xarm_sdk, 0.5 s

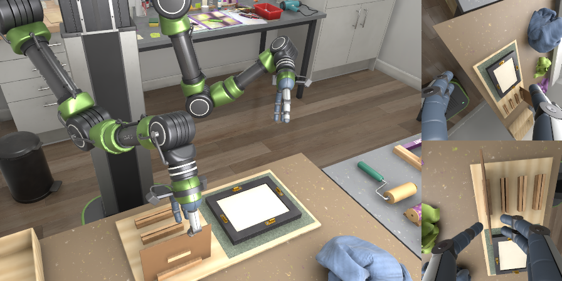R 640 80 168, -5 0 -100, -99 -10 5, 29, tips 0 -24 145, 12 23 147, -12 23 147. L 365 490 204, 48 -22 -85, 77 -36 53, 126, tips 0 75 145, 12 -74 147, -12 -74 147. Base. Camera 1157 -65 809, -75 29 -60, 35 94 1
right.set_servo_cartesian([639.7, 80.1, 168.2, 177.4, 0.1, -84.4])
right.set_gripper_position(198)
right.move_thumb(0.0, -23.6, 145.4)
right.move_index(11.5, 23.0, 146.8)
right.move_middle(-11.5, 22.8, 146.5)
left.set_servo_cartesian([365.3, 490.1, 204.1, 148.2, -0.1, 65.1])
left.set_gripper_position(850)
left.move_thumb(0.0, 75.2, 145.4)
left.move_index(11.5, -74.1, 146.5)
left.move_middle(-11.5, -74.1, 146.5)
base.move(0.0, 0.0, 0.0)

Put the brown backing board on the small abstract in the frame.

right.set_servo_cartesian([645.4, 73.0, 153.7, 177.2, 0.0, -84.9])
right.set_gripper_position(151)
right.move_thumb(0.0, -18.6, 145.4)
right.move_index(11.5, 18.1, 146.8)
right.move_middle(-11.5, 17.8, 146.5)
left.set_servo_cartesian([365.1, 490.5, 203.9, 148.2, -0.1, 65.1])
base.move(0.1, 0.1, 0.0)
